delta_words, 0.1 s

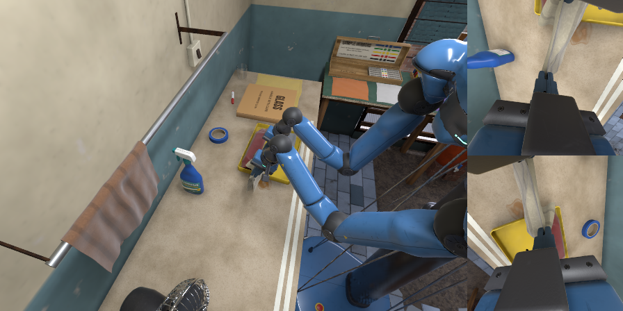R 132 812 744, -38 92 7, -84 -37 40, 2. L 81 813 624, -33 93 19, 86 37 -35, 4. Base. Camera 1845, -1 75 66, 100 1 0

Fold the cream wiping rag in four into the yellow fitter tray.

R right 6 away 49 ccw 2 close 2 L right 10 up 1 away 46 ccw 2 close 4 B500500500
